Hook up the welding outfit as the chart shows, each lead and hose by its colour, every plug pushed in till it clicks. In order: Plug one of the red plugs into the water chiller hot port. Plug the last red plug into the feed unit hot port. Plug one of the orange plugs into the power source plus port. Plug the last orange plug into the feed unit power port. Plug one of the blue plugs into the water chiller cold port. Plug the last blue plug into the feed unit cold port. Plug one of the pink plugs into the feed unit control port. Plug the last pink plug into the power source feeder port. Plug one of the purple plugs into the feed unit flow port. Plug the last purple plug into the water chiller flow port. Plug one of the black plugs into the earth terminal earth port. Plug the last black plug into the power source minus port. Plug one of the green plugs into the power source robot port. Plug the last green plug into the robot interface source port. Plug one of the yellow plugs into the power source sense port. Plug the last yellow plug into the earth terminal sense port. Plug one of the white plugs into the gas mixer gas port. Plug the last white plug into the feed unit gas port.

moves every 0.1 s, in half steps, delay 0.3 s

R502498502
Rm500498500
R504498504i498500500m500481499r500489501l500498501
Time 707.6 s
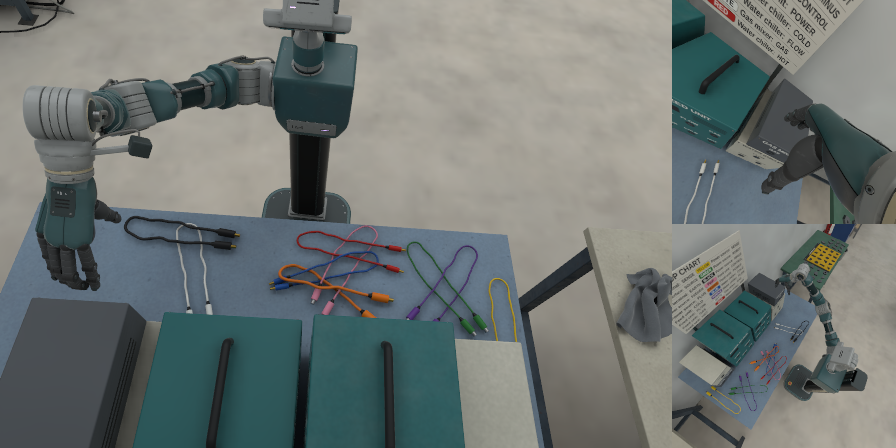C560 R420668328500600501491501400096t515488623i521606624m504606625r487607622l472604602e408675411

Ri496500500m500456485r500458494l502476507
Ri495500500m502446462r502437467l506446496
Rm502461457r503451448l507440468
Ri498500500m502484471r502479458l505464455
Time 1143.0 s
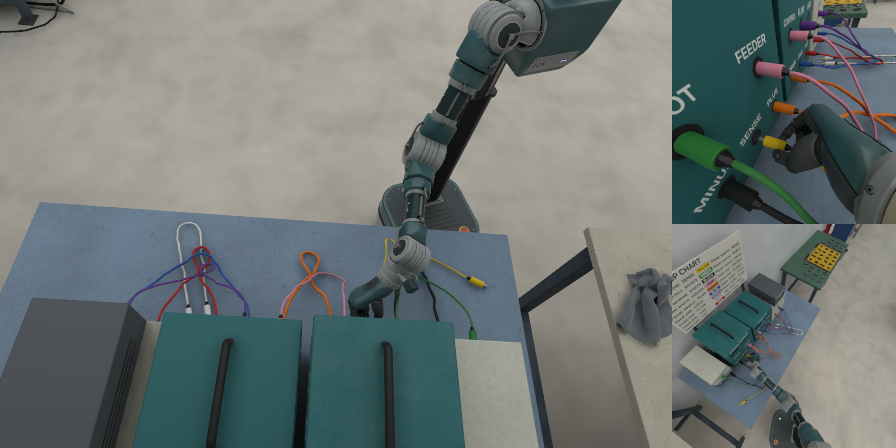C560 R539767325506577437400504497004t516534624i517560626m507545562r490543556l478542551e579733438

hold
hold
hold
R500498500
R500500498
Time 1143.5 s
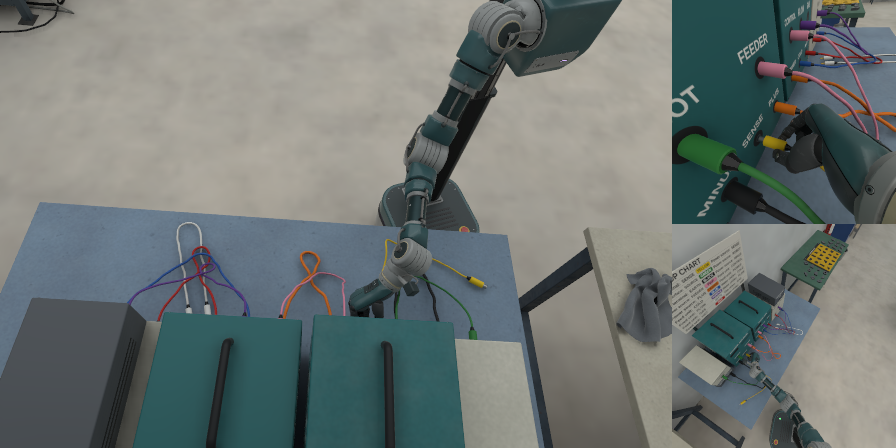C560 R538767324505577437400505498004t516534624i517560626m507545562r490543556l478542551e580733437

R500498496
R502498496
R502496496
R502498496
Rt502517495i502482494m500500501
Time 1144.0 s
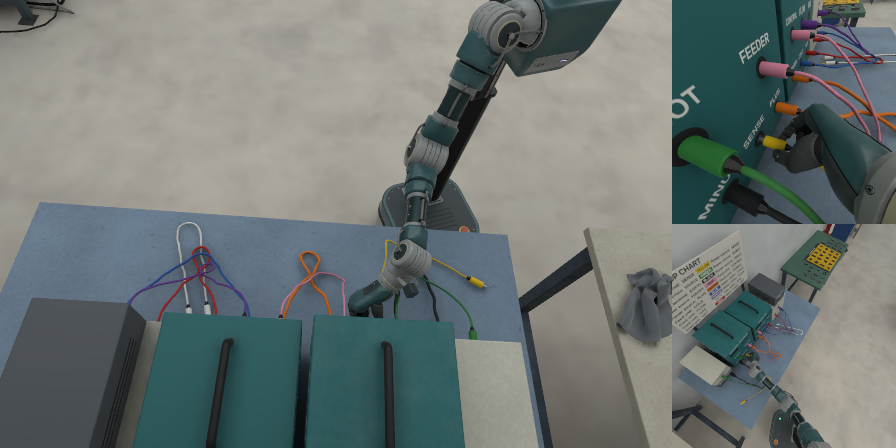C560 R538767323505577437400505498004t516534624i517560626m507545562r490543556l478542551e580732435

Rt503520493i503479492
Rt504523492i504476490
Rt504525490i504474488
Rt505528488i506472486
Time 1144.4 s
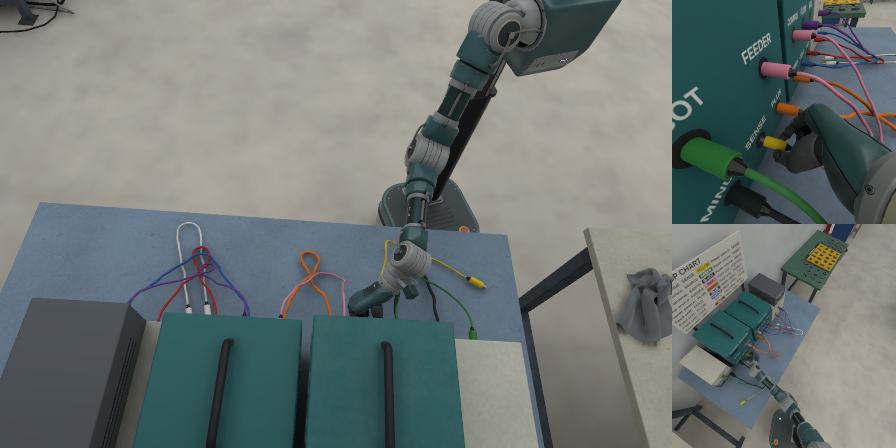C560 R538767322505577437400505498004t515534624i517560626m507545563r490543556l478542551e580732435

Rt505531486i506469484
Ri506470485
hold
R502498498
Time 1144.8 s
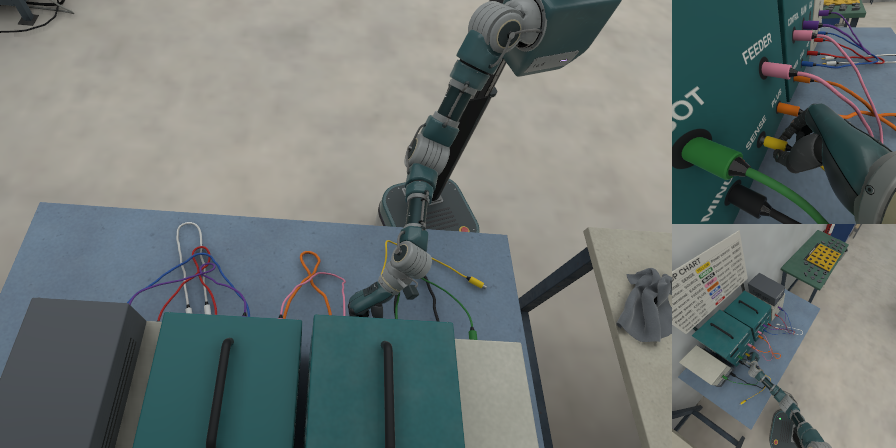C560 R538767322505577437400505498003t515534624i516559625m507545563r490543556l478542551e580731435

R504498496
R504496492
R506496490
R506496488
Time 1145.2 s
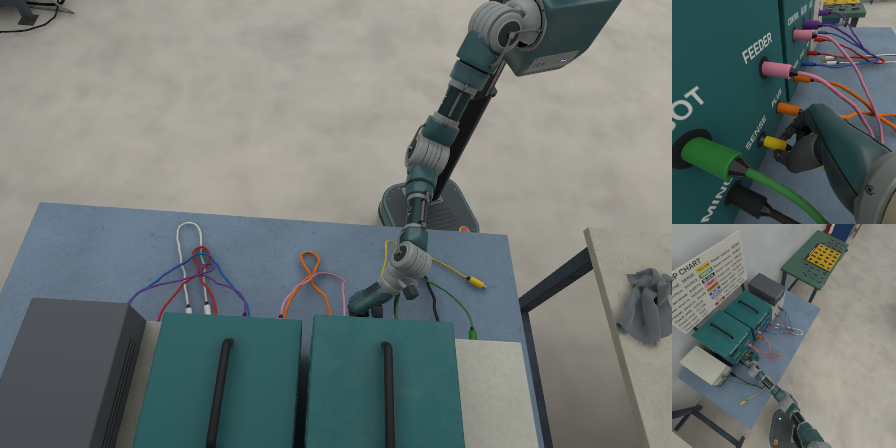C560 R538767322505577437400505498003t515534624i516559626m507545563r490543556l478542551e580731434

R506498486
R506496484
R506496484
R506496482
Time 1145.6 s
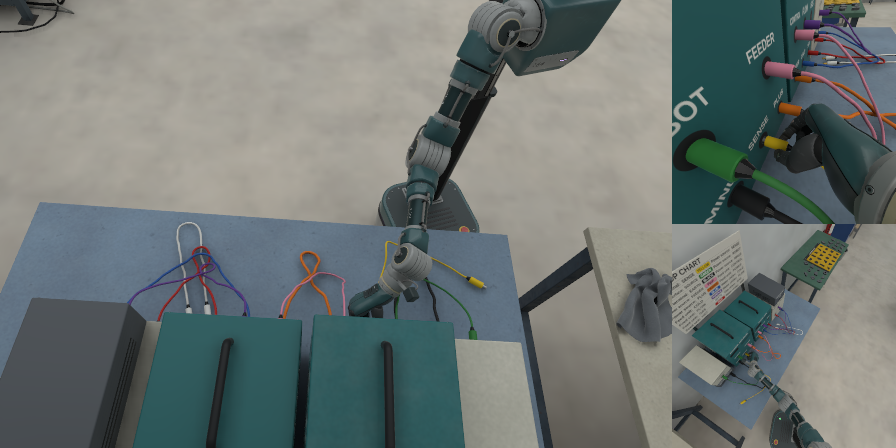C560 R538767321504577437400505499003t514535624i516560626m507545563r490543556l478542551e581731433

R508496480
Rt509529487
Rt506530487i506469485
hold
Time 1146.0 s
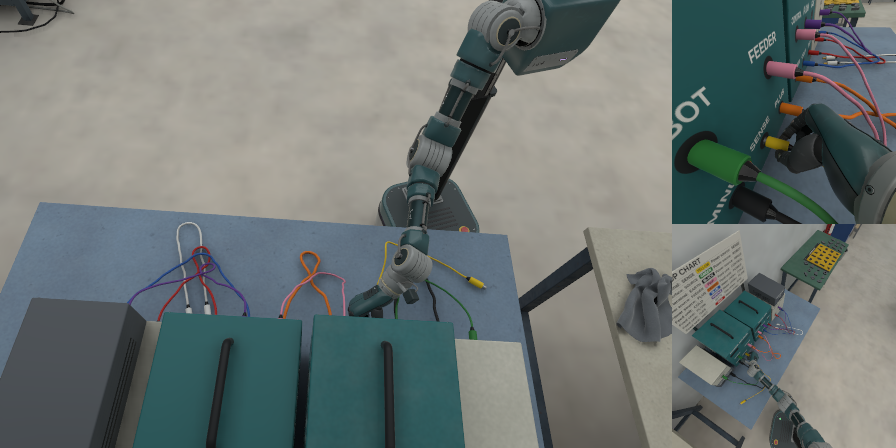C560 R538767320504578437400505499002t512536624i515560626m507545563r490543556l478542551e581729431

hold
hold
hold
R508484492
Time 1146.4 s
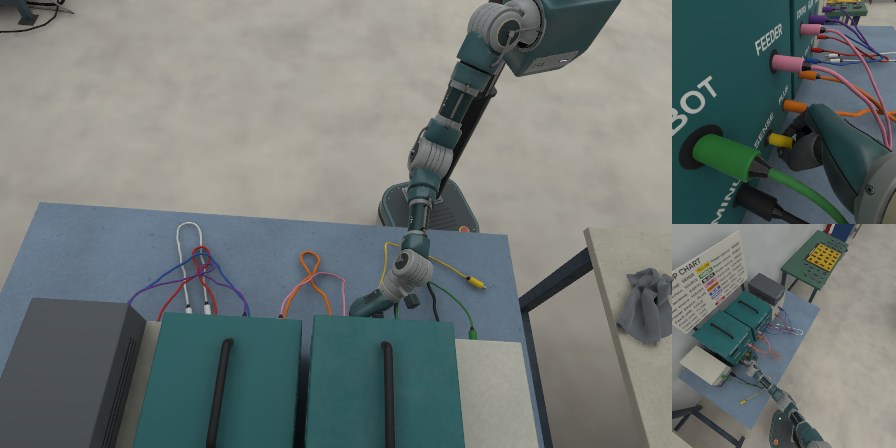C560 R539769318505578438400505499000t513543622i516555624m507545563r490544555l478542551e582729430

R510486492
R510488492
hold
R508488492
R508486492
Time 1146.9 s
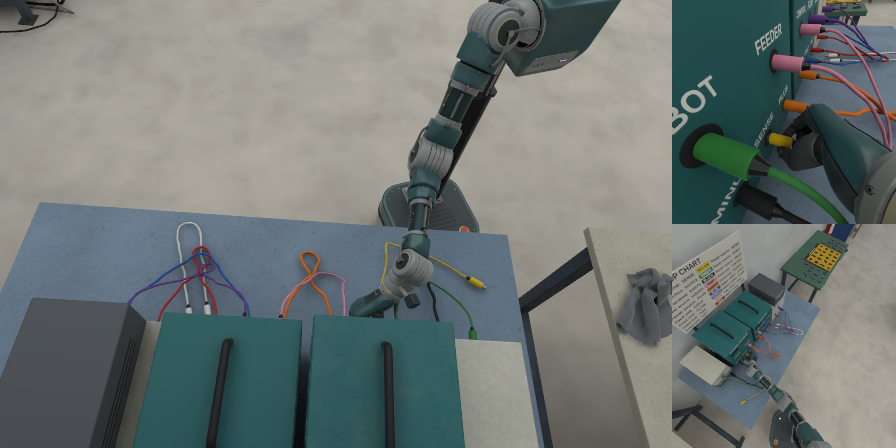C560 R539769318504578438400505499000t513543622i516556624m507545563r490544555l478542551e582729430

R508484492
R508480492
R508478490
R506476490496498502500
hold
R506476490
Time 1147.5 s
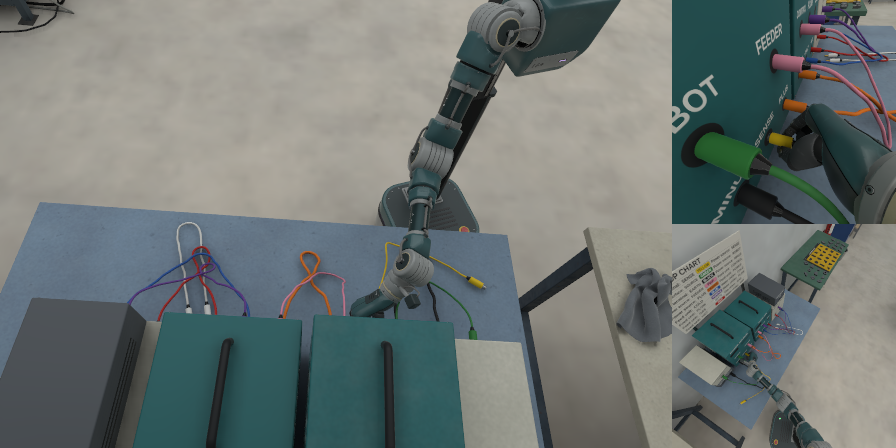C560 R539769318504578438400505499000t513543622i516556624m507545563r490544555l478542551e582729430

hold
R506478490
R506480490
R508482490
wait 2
R504490496t505519491i505475488
R502496500t505518492i505477489
R502496500t504510496i503484494m500500502r500498502l500499501
Rt502495501i500499499m500499505r500496504l501498505
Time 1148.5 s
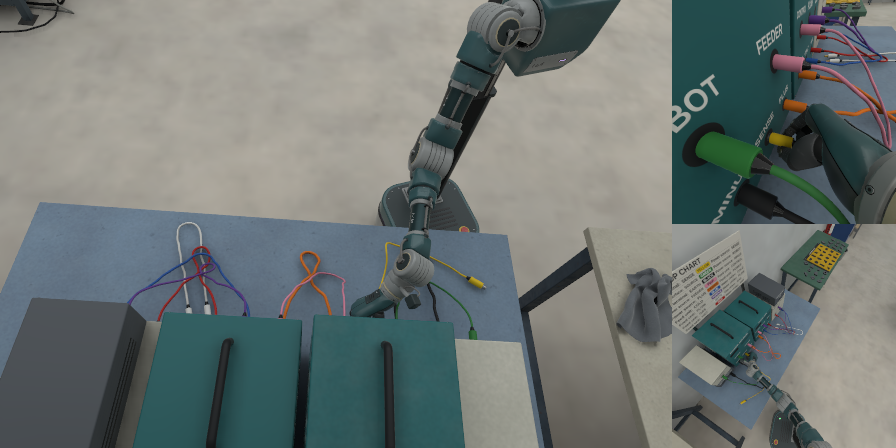C560 R539769318504578438400505499000t513543622i516556624m507545563r490544555l478542551e582729430

Rt501485503i499510501m500497508r500499507l500499505
Rt501484503i499511501m499499509r500499509l501499507
Ri499510501m499500507r500500508
Rt500496500r500500507l501499503
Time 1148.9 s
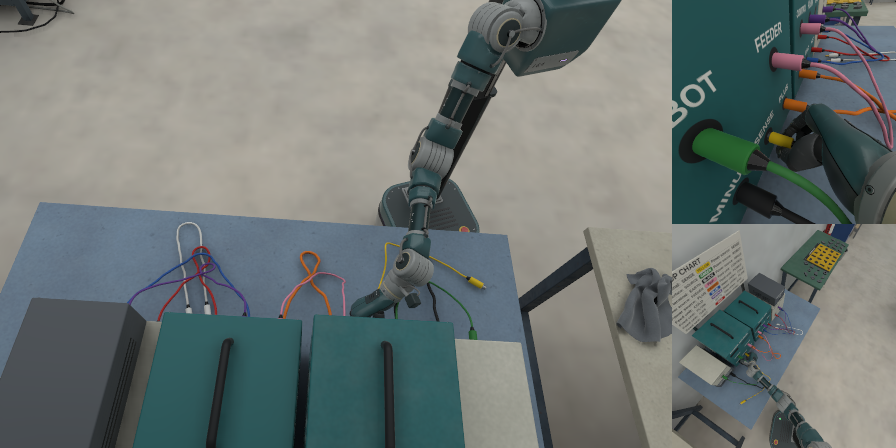C560 R540769318505577437400504498000t515537623i516560625m507543568r490541559l478540555e582730431

Ri500501500m500501503r500500504
Ri500498500
R498498508502502500500
R498496514504502502500
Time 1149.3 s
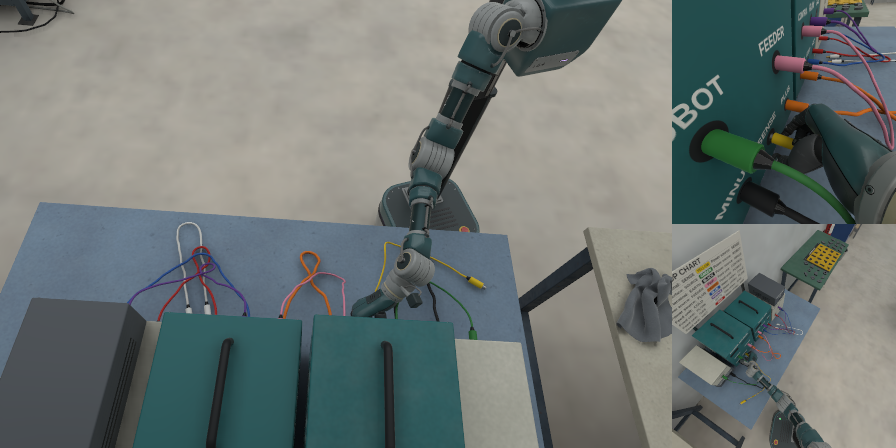C560 R540769318504577436400504498014t515527624i515569626m506543574r490540568l479539560e582730431

R500494520506502504500
R500490522508504504500m500500499r499500500
R500488522510504502500r500500498
R500488520508504502500
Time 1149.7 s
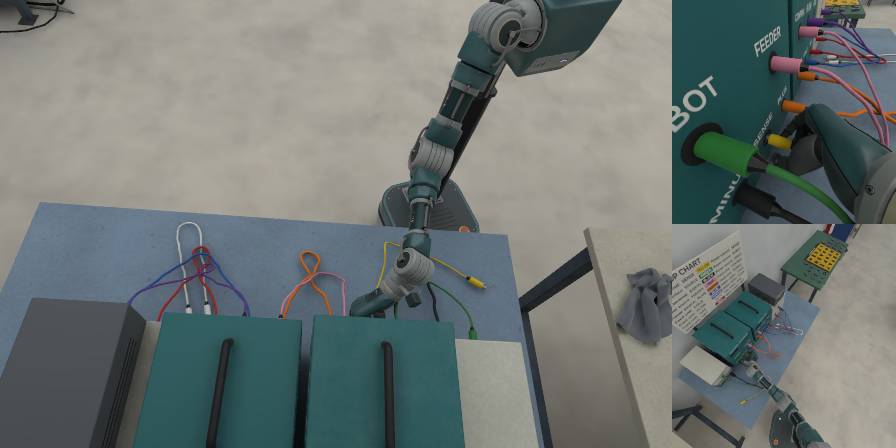C560 R539768320503579439400503499014t515527624i515567626m506544575r490540568l479539560e582730432

R500492518508504502500
R500494516506504502500r500500499
R500494510
hold
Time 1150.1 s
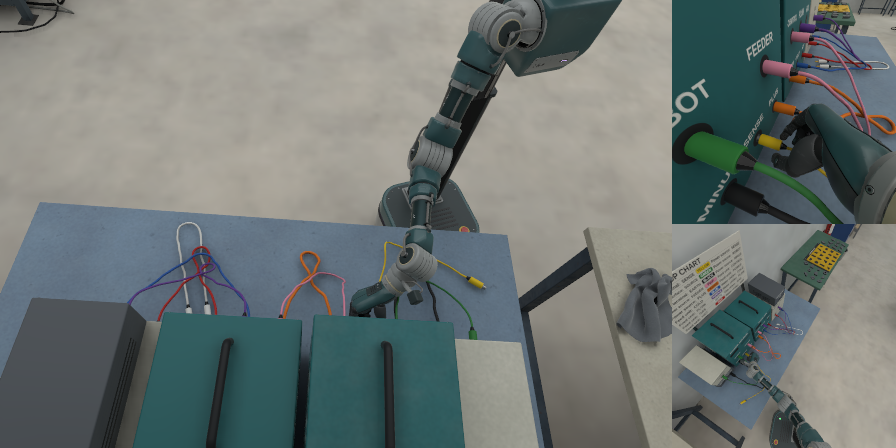C560 R538767324499583444400501503014t515527624i515567626m506544574r490540567l479539560e582731433

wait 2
R502498504
R502500504500500502500
hold
R502500504
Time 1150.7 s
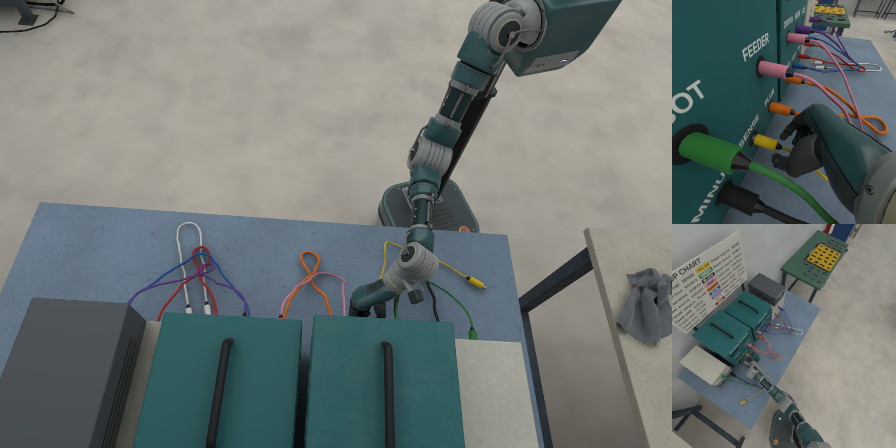C560 R538766325498583445400500504014t515527624i515567626m506544574r490540566l479539560e582731433

hold
Rt500505500i500494500
hold
R500498502502500500500t500505500i501493500
Rt500504500i501493500
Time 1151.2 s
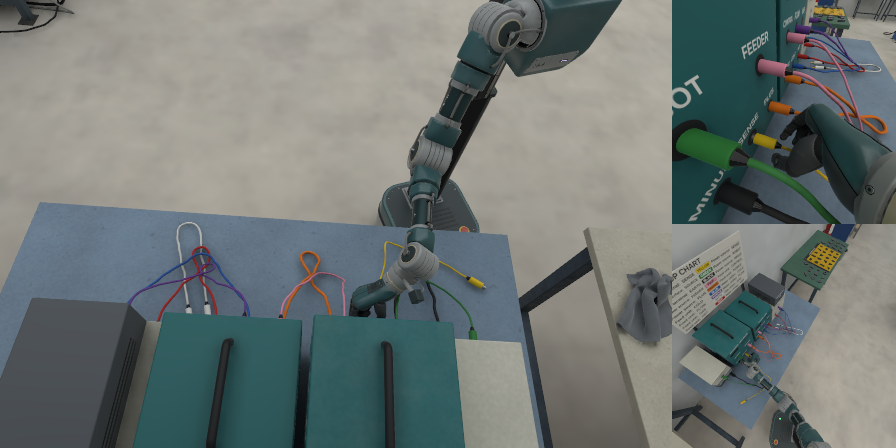C560 R538767326498584445400500504013t515527624i515566626m506544574r490540566l479539560e582731433

R502498504500500500500t500504500i501493500
R502498504t500504500i501493499
Rt500504500i501494499
Rt500501500i500497499
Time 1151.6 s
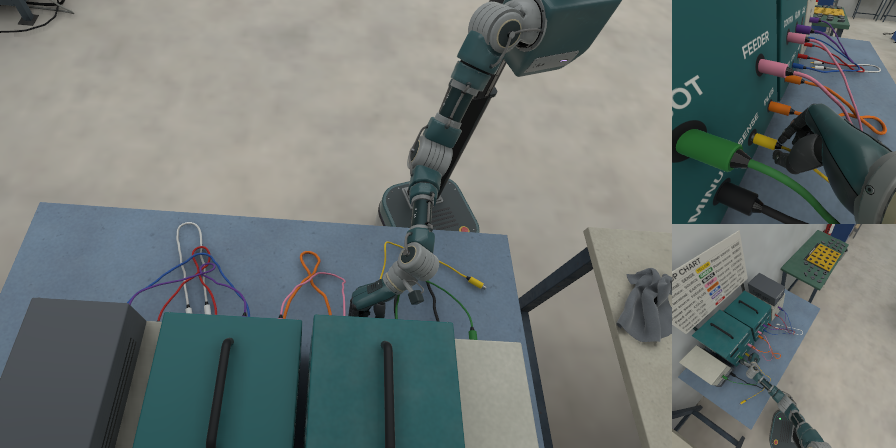C560 R538767326498584446400500504003t515533624i516557626m506544574r490540566l479539560e582731433

Rt500509497i501489496m500499499r500500499l500500499
Rt501517494i503482493m500500497r500500497l500500497
Rt502521492i504477491m500500497
Rm500500497r500500497l501500497
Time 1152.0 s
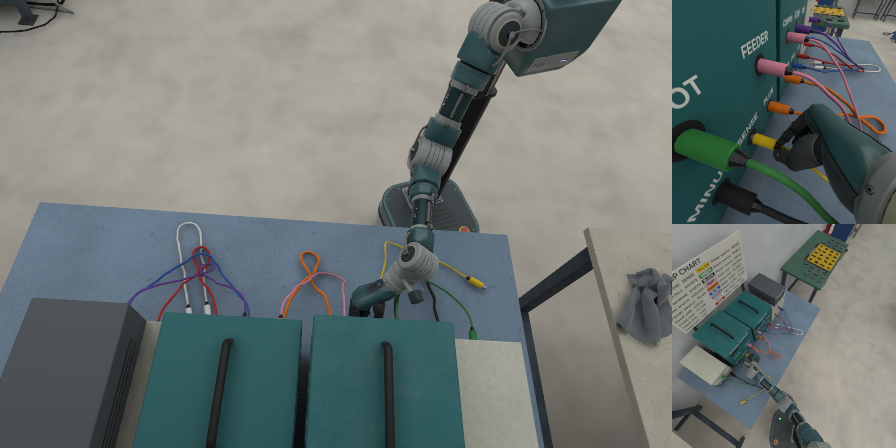C560 R538767326498584446400500504000t515535625i516554626m506544574r490540566l479539559e582731433

Ri504478490m500500497r500500497
Rt502521492m500500497r500500497l501501498
Rm500500497r500500497l500501498
hold
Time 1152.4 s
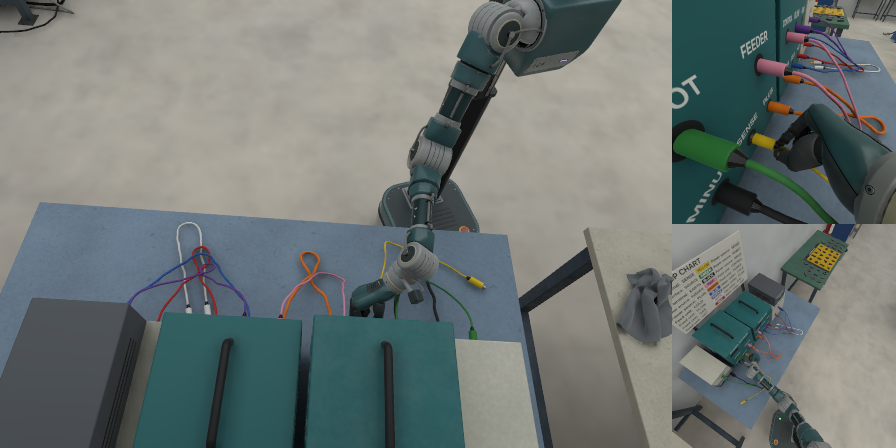C560 R538767326498584446400500504000t515536624i517552626m506544570r490540562l479539556e582731433

Rm500500497r500501497l500500498
hold
R502496498m500500497l500501498
R502496496m500501498r499501498
R502496494
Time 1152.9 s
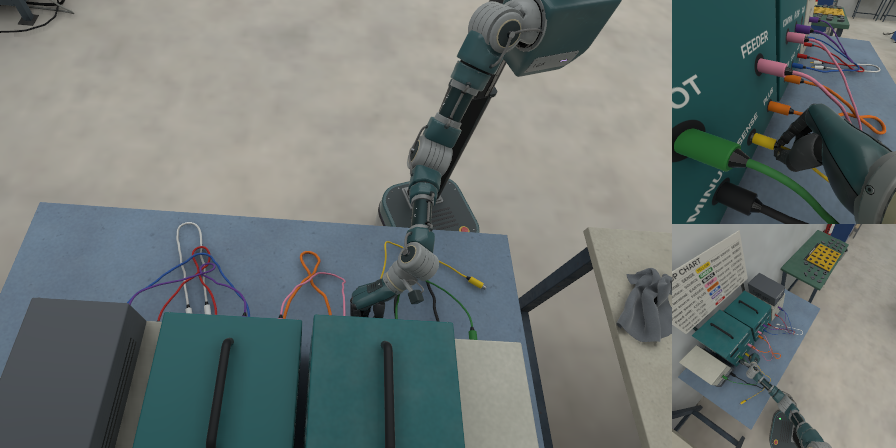C560 R538767326498584446400500504000t515537624i516552626m506544566r490540558l479540553e582731433

R502498490
R502498488m500500499r500502499l500501499
R504496484
R504494484
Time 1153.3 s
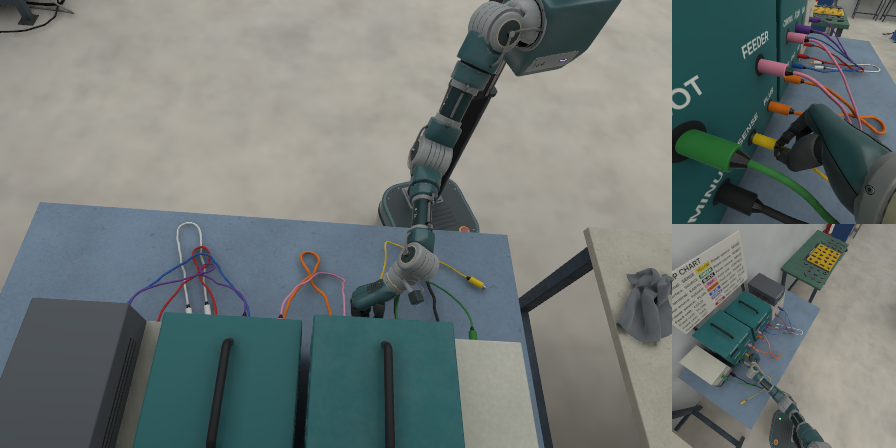C560 R538767326498584446400500504000t515537624i516552626m506545564r490541557l478541551e582731433

R506494482
R506494478
R506494476
R506492476
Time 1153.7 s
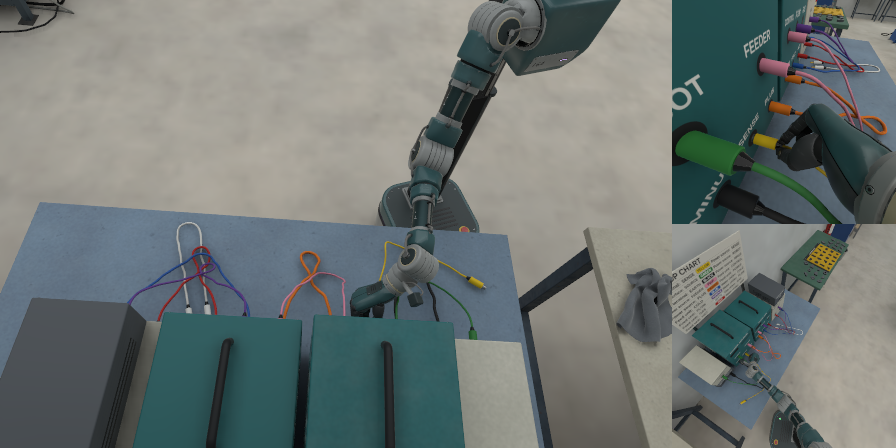C560 R538767325497584446400500505000t513540623i517550625m506545563r490543556l478542550e582730431

R508492476
hold
hold
hold
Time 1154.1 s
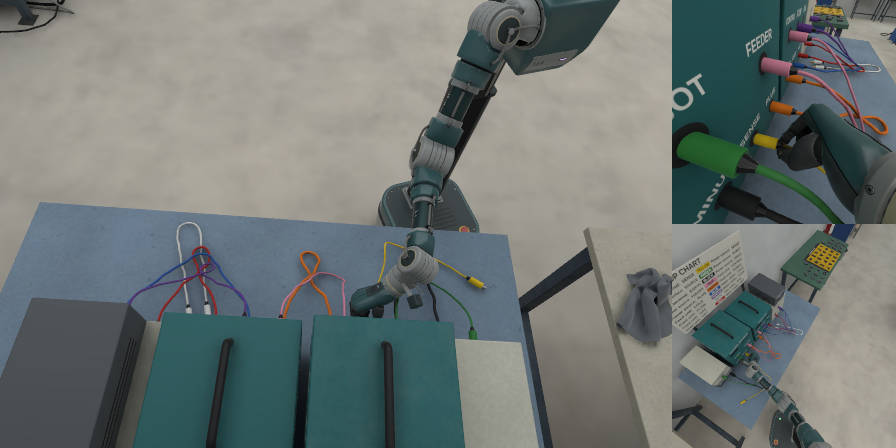C560 R538768324497585447400500505000t512541623i517550625m506545563r490543556l478542550e583729430

hold
R508490484
R510492482
R510494482
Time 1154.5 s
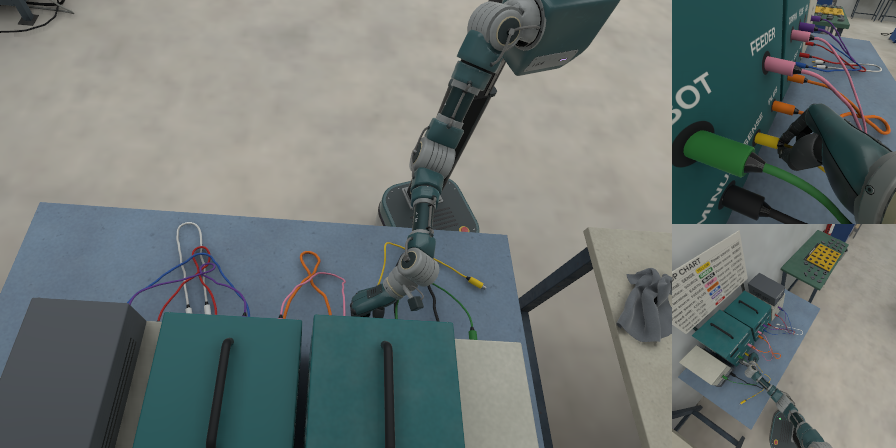C560 R538768323497585447400500505000t511542622i517550625m506545563r490543556l478542550e583729429

R510494482
hold
hold
R508488482
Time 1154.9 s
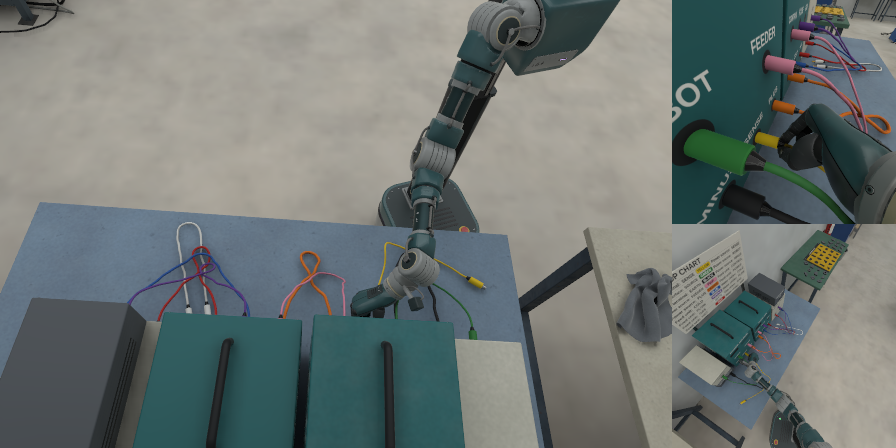C560 R538769323497584447400500505000t511543622i517550625m506545563r490543556l478542550e583729429

R508484482
R508482482
R508480482
hold
R508480480
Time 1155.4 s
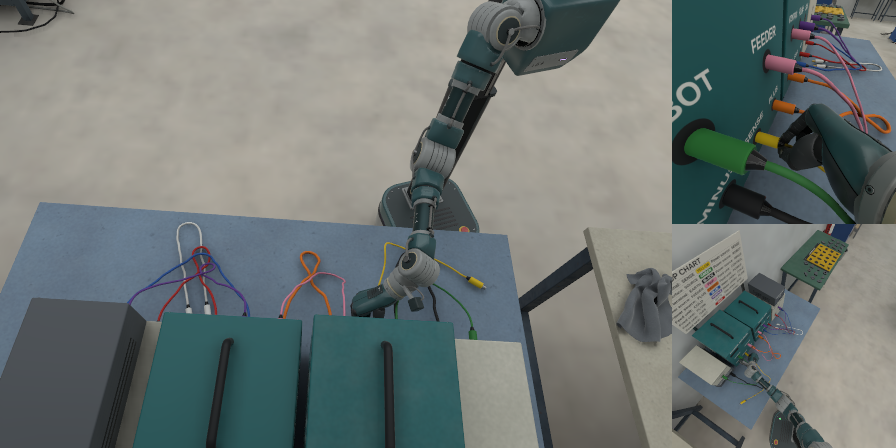C560 R538768323497585447400500505000t511543622i517550625m506545563r490543556l478542550e583729429

R508482480
R508484480
R508486480
R508488480
hold
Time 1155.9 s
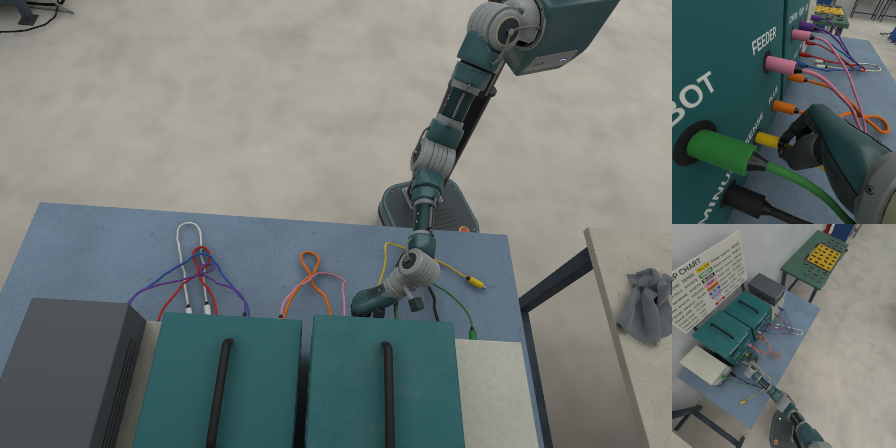C560 R538768323497585447400500505000t511543622i517551625m506545563r490543556l478542550e583729429

hold
R504492492
R502496504t506513495i504480491
R502498504t505506498i502489496m500500503r500499502l500499501
Rt504492501i500506500m500499506r500499504l501499503
R504494500t503482502i498520501m500499510r500498508l501498507
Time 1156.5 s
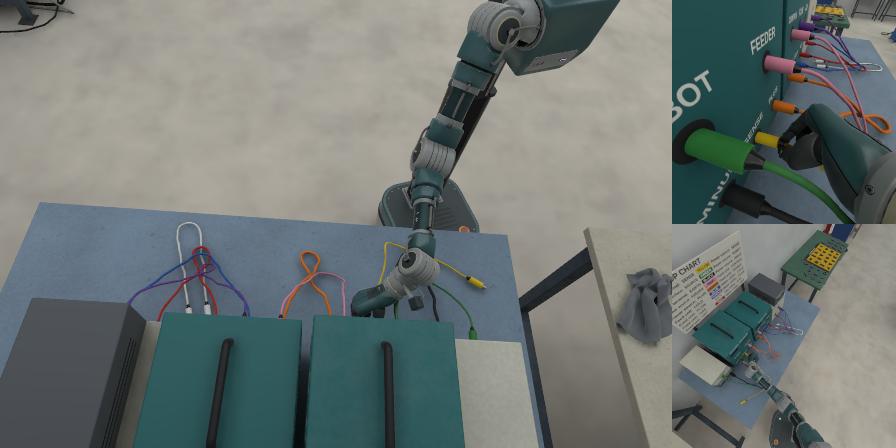C560 R538768323498584446400500504000t512543622i517551625m506545563r490543556l478542550e583730430

Rt503483502i498520500m500499508r500499505l500498505
R500496502i499516499m500500505l500499502
Ri500504499r500500502l500500502
hold
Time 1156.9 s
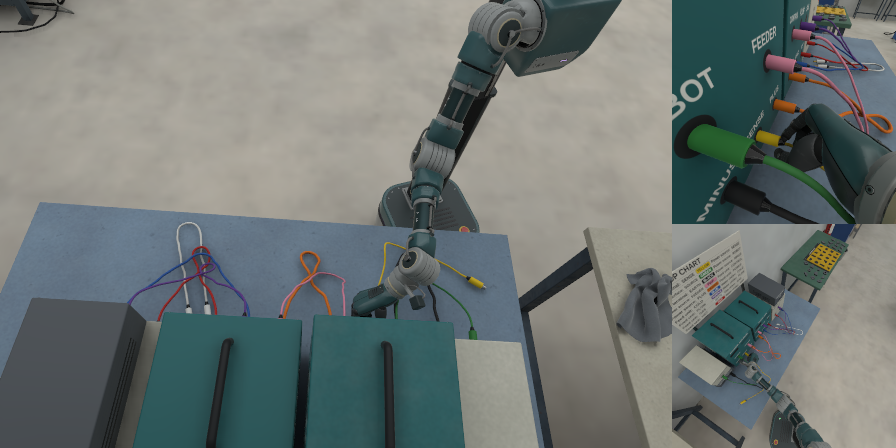C560 R539768323498584445400500504007t515531624i516563626m506543571r490541562l479540556e583730431

R500496506r500500502
R502486510i500499500l501500501
R502474518r500499501
R504464526r500499501l500500501e486508520
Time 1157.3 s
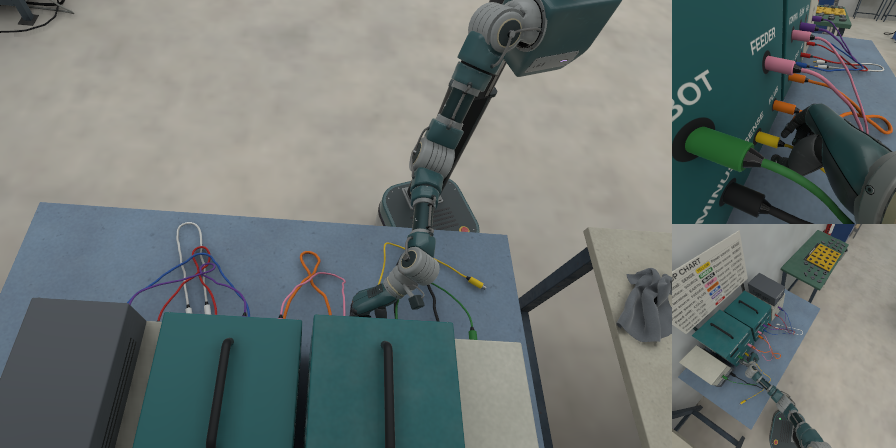C560 R538768323498584446400500504018t515524624i515571625m506543574r490541565l478539558e583730431

R504458534
R504454544
R504454554
R505454564
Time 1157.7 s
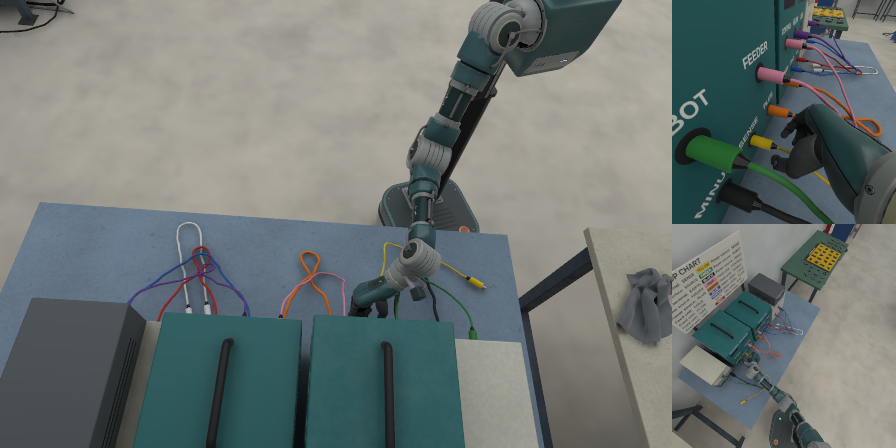C560 R538761328498584445400500504018t515524624i515571625m506543574r490540566l478539559e581732436

R505454574
R503454578
R503456576e484512552
R503462566
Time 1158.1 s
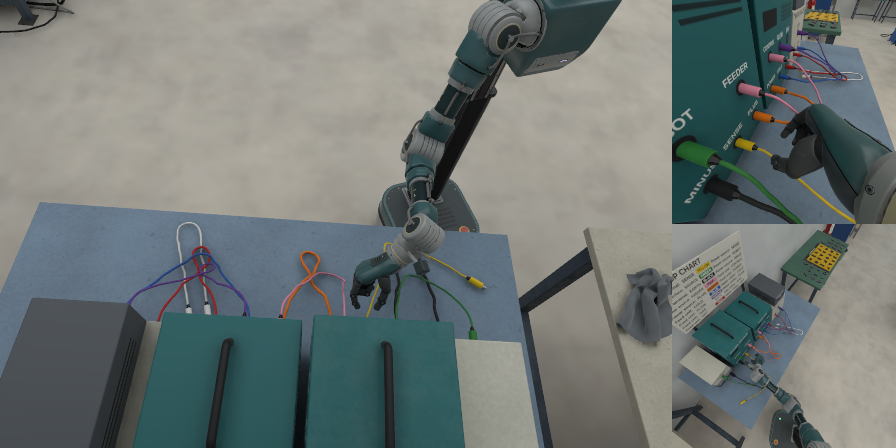C560 R539752341498584445400500504018t515524624i515571625m506543574r490540566l478539559e579737445

R504468552
R504482530
hold
hold
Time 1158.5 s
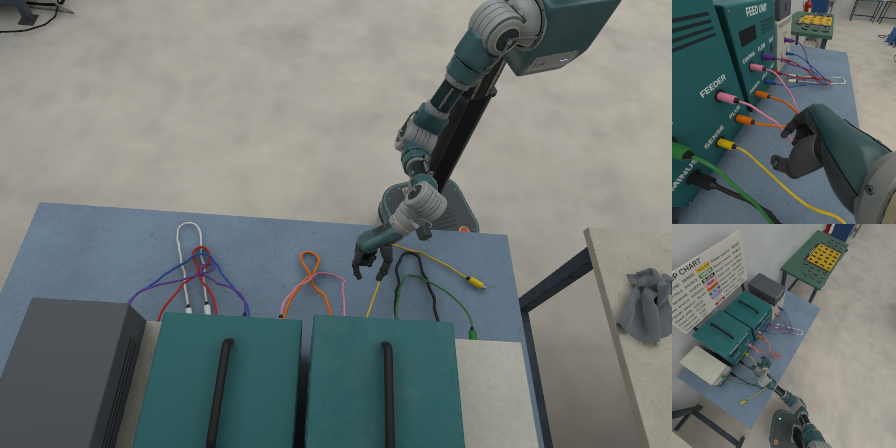C560 R539744355498584445400500504018t515524624i515571625m506543574r490540566l478539559e577739455

hold
R520500508500490500500
R540500514500480500500
R558502520500472500500
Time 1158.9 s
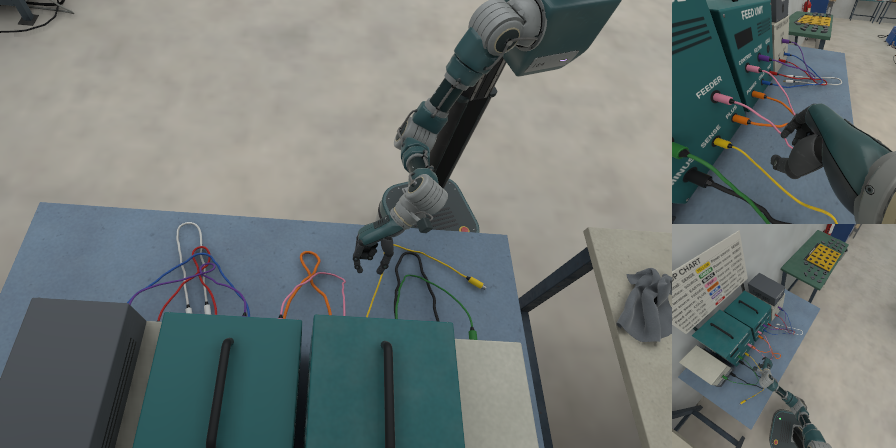C560 R540743356498584446400500504018t515524624i515571625m506543574r490540566l478539559e576739456

R568504521498468500500e496508546
R572506521498464500500e492506548
R572508521500464500500e492504544
R572510521500464500500e494502542
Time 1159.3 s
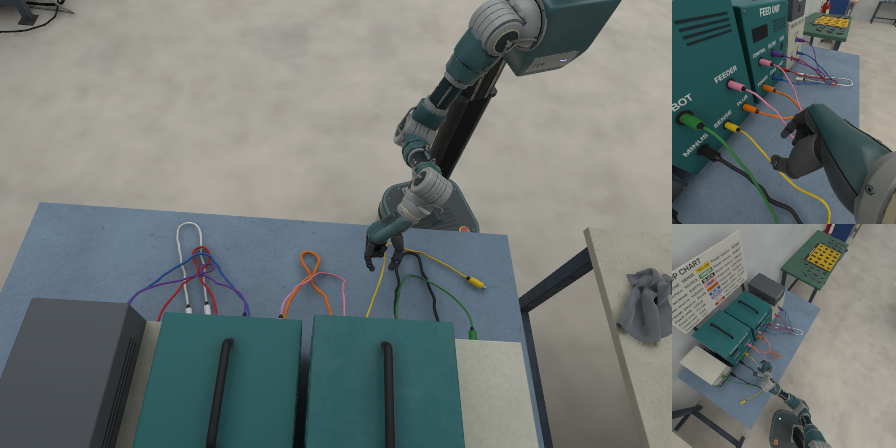C560 R549744358506584446401500489018t515524624i515571625m506543574r490540566l478539559e577741461

R574510521500464500500e492500542
R572512521500464500500e492498540
R572514521500464500500e490496538
R572514521500466498500e488496534
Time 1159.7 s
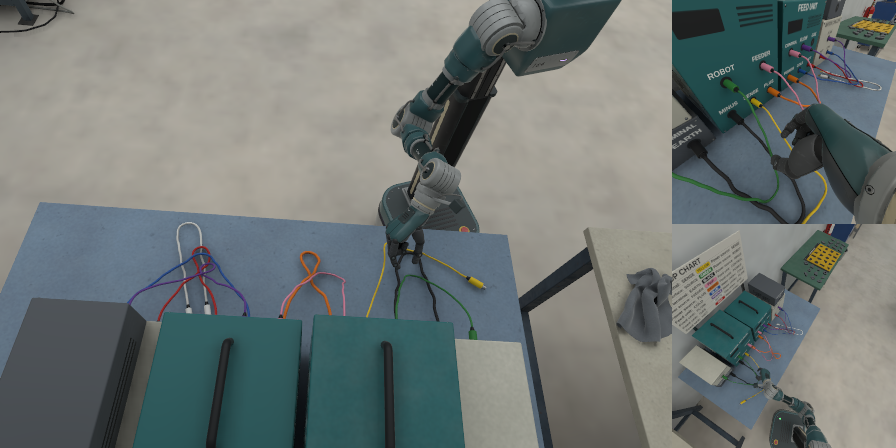C560 R564746362520584449407500464018t515524624i515571625m506543574r490540566l478539559e576742470

R572512521500466498500e486494530
R572512521500464500500e484492526
R574510519500464500500e482490520
R572512519500464500500e482492514
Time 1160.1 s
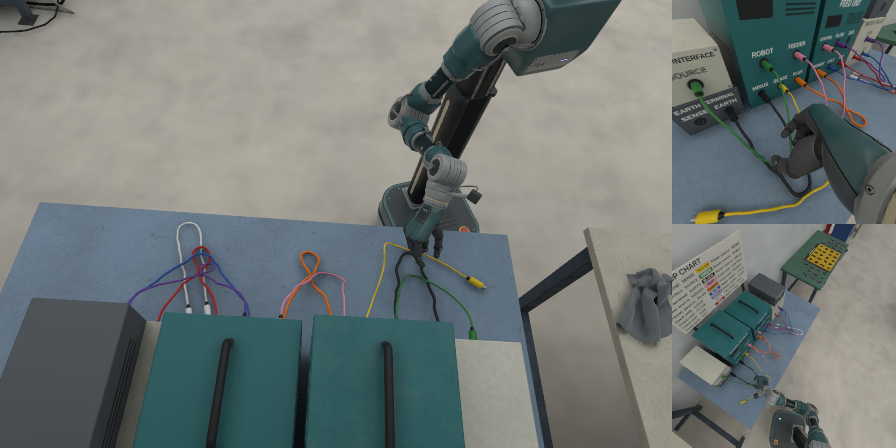C560 R582749367534584457421500439018t515524624i515571625m506543574r490540566l478539559e573741479

R572516517500466500500e484494510
R566528507498474498500e496498504
R560540496498482498500
R548550490500490500500
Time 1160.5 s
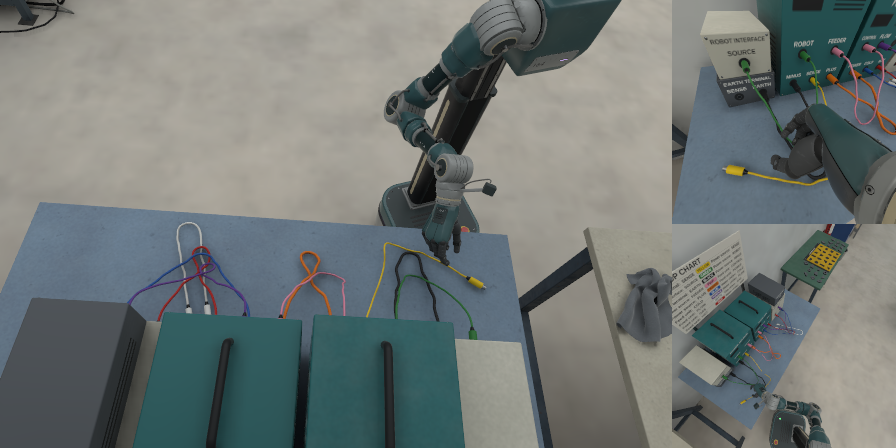C560 R597752371543584467439500420018t515524624i515571625m506543574r490540566l478539559e570740482

R536548486
R520530490
hold
hold
